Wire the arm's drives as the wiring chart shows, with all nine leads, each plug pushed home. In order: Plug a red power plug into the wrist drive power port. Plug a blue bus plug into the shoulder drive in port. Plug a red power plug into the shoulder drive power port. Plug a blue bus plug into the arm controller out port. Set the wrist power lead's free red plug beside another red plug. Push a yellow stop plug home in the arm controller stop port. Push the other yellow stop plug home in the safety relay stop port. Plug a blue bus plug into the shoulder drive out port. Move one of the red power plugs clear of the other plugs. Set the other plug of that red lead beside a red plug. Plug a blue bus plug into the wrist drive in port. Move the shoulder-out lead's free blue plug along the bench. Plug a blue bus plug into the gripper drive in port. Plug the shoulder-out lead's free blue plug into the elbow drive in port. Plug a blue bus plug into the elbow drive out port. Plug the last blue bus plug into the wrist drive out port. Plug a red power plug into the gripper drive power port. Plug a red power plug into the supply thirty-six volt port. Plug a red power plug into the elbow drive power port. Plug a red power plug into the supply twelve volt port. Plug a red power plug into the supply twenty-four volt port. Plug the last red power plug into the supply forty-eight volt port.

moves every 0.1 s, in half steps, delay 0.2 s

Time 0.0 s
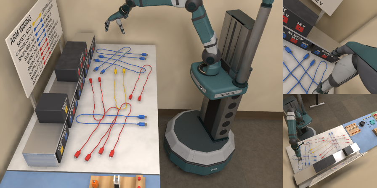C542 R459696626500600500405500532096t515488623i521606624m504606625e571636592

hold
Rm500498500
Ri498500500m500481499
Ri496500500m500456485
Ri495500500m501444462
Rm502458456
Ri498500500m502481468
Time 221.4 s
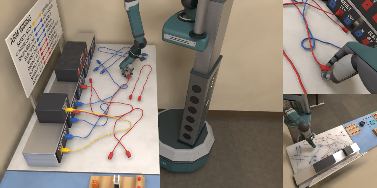C542 R481747574516599497402516487005t516532624i516559626m507545563e490603580

Rt499491500i500511500m500497504
Rt499495500i499507500m499499507
Rt500499500m499500506
R500490500t500501500m500501506
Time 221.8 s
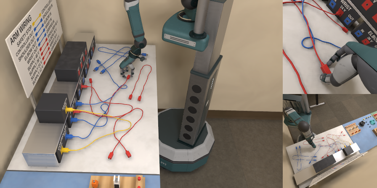C542 R481747574516599497402516487018t515523624i516569625m507543566e490603580

R500470500m500500505
R502454501m500500502
R502446501m500500502
R499448502
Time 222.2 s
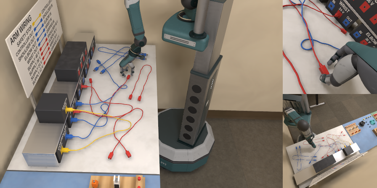C542 R481743574516599497402516487018t515524624i515570625m506543573e492600581

R499456502
R500470500498502499500
hold
hold
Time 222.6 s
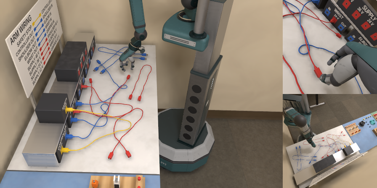C542 R481733574516599497402516488018t515524624i515570625m507543574e497589582

hold
hold
R473500491503494499500t500488500i500512500
R444502483507486499500t500482500i500518500
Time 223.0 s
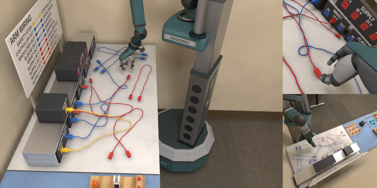C542 R481732574516599497402516488018t515524624i515570625m507543574e498588582

R421502476509482499500
R411502469509480499500
R407502468509478499500
R405504469509478499500
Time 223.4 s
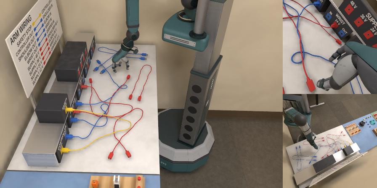C542 R469733570517598503404517479042t515508624i515587625m507543574e498588581

R405502469508480501500
R407502470508480501500
R413502470508482501500
R418502472506482500500
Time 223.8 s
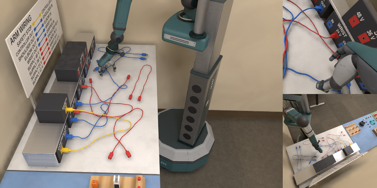C542 R449733563517598512408520466045t515506624i515588625m507543574e496593578

R433502478506486500500
R450502484504490500500
R472500490502494501500
hold
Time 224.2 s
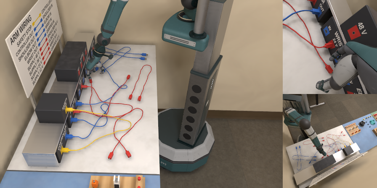C542 R433734558515597519413522456045t515506624i515588625m507543574e493600576

hold
hold
R500524500499500502500
R500548500
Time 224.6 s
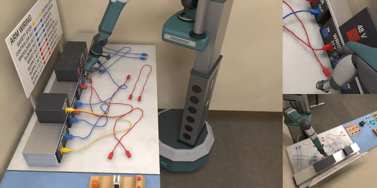C542 R430734557515597520414523455045t515506624i515588625m507543574e492602576

R504560502
R512552503
R533532505
R552512506
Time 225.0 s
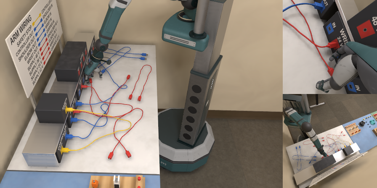C542 R431744557514597520414522455045t515506624i515588625m507543574e490609575

R562504508500498500500
R563504509
R562504508501498498500
R563502509501498498500
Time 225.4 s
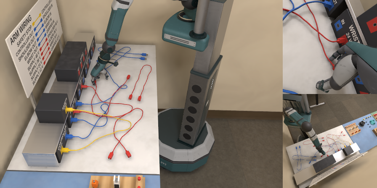C542 R441746559513597520414521454046t515506624i514589625m507543574e490608575

R565502510501498498500i501498500
R561500510501498498500
R544488508
R524476504
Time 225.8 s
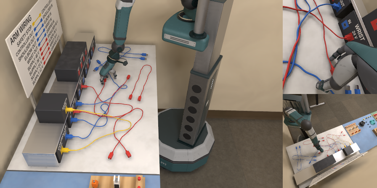C542 R454746561512597520414520453045t515506624i515588625m507543574e492604574

R510480502
hold
Ri500501500
R500500500
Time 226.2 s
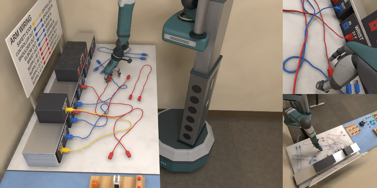C542 R459743562513597520415521452045t515506624i515588625m507543574e494599574

R500496500498502499500t500507500i500493500
R492484508490520504500t500513500i500487500
R482472516479540509500i500487500
R476466520474550511500t500510500i500488500
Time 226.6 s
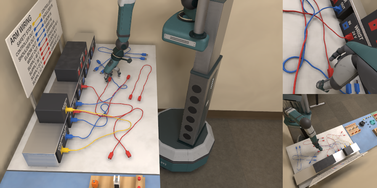C542 R458742562513597519413520454040t515509624i515584625m507543574e494599574

R476466520472550510500t500509500i500496500
R479466519471548512500t500506500i500496500
R480466522469548511500t500502500i500497500
R478466521469548511500t500501500
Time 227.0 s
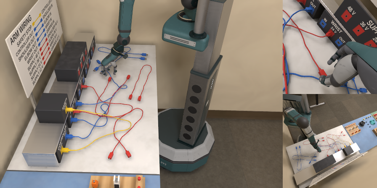C542 R453735565509600496401508485021t515522624i515572625m507543574e494595579

R481470520469542511500t501513497i501485497m500500498
R488482514482526508500t500505499i500495499m499500500
Rt501514497i502487497m500500498
Rt499494502i499508502m500500501
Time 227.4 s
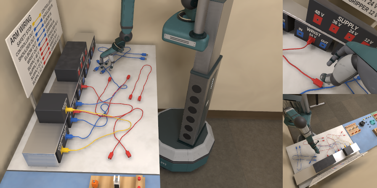C542 R449728568496596473401501517009t515529623i516563624m507543573e495592583

R500500500500500500500t500493502
hold
hold
R505520498497502501500t500503500i500498500
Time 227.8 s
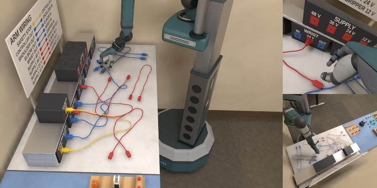C542 R449728568495596472402500518014t515527624i515567625m506543574e495592584

R512542498t500511498i501490498m500500499
R514554497497502501500t500504500i500496500m500501500
R514554497497502501500t501511497i502489497m500500499
R514552497497502501500t500498500i500501500m500500501
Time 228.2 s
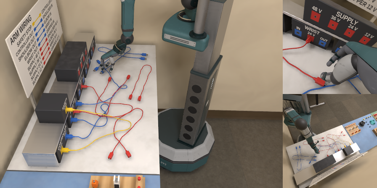C542 R450734567495595471402500519007t515531624i516563625m506543574e493596583

R510550498497502501500t500497501i499502501
R504542500
R500530500
R502516501
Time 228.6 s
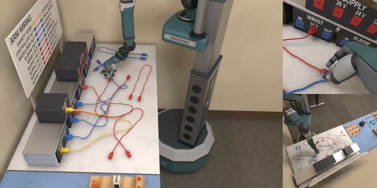C542 R452745567494595469402500521007t515531624i516563625m506543574e489607582

hold
hold
hold
Rt500506500i501493500
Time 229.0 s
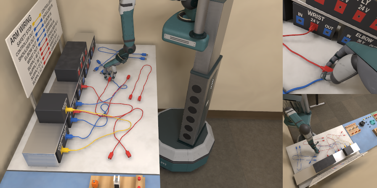C542 R452748567494595469402500521009t515529625i515564626m507543574e488611581

hold
Rt500506500i501493500
Rt500506498i501492497
Rt502519493i504480492m500500497
Rt503530487i506470485
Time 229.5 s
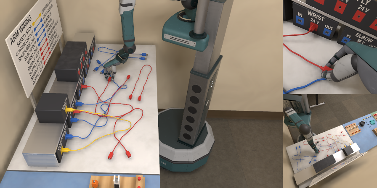C542 R452747567494595469402500521004t515532625i516560627m506543574e488611581

Rt504534484i506468483m500500497
Rm500500497
R500486500i506468483m500500497
R500464500m500500497
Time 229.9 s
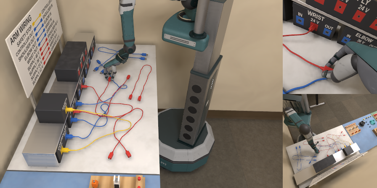C542 R452748567494595469402500521002t514534624i516558626m507543571e488611581

R500450500m500500497
R502448501
R500462500m500500497
R498482499
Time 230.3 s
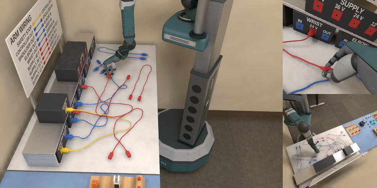C542 R452740567493595469402500521002t515534624i516558626m507544568e490605582

R500496500t505532485m500500497
hold
hold
Rm500501499
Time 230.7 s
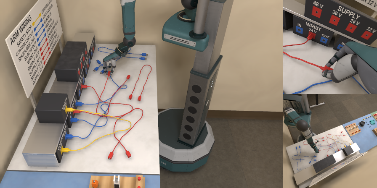C542 R452736567494595469402500521002t515534624i516558626m507544565e492600582

hold
R502500490499498502500
R511502463496492509500
R518506436494486515500
